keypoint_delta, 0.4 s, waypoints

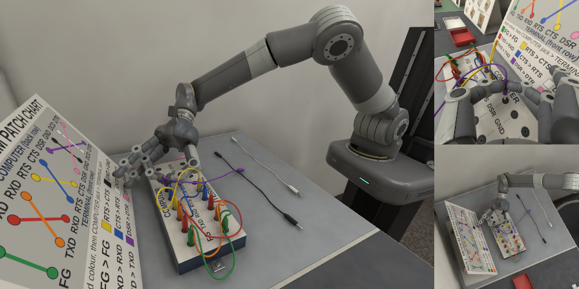R -121 311 410, -15 48 -87, -99 -2 16, 2, tips 0 -15 158, 30 95 176, 0 10 160, -30 95 176. Base. Camera 1213, 1 46 89, 100 -1 0

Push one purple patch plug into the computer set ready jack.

R499513501493497499502497497t500508496i500500500m500487493r500500500
